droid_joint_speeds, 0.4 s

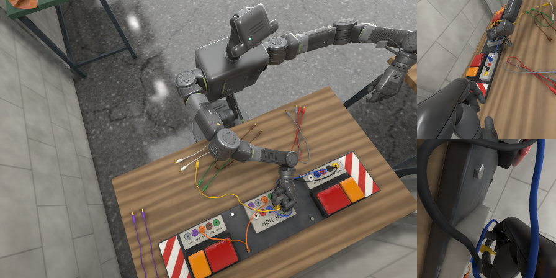R joints 108 -1 -122 70 -146 84 -142, 687 -75 893, 40 -85 -33, 91 42 2, 1, tips 16 34 107, 19 56 109, 7 44 66, -10 42 58, -21 41 52. L joints 114 84 -72 88 114 -93 -35, 422 467 1043, 0 0 -100, -69 72 0, 15, tips 17 -26 107, 17 -68 107, 6 -43 74, -10 -40 66, -21 -39 59. Torso joints 184. Base. Camera 551 -306 1781, -30 9 -95, 40 91 -4

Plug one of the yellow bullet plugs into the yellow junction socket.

[0.01, 0.00, 0.00, 0.02, 0.00, 0.01, 0.01, 0.82, -0.002, -0.040, 0.012, -0.009, 0.047, 0.012, -0.003, 0.001, 0.015, 0.000, -0.001, 0.005, -0.001, -0.003, 0.012, 0.00, 0.01, 0.00, 0.01, 0.00, 0.00, 0.00, 0.84, 0.000, 0.000, 0.000, 0.000, 0.000, 0.000, 0.000, 0.000, 0.000, 0.000, 0.000, 0.000, 0.000, 0.000, 0.000, 0.000, 0.000, 0.000, 0.000]
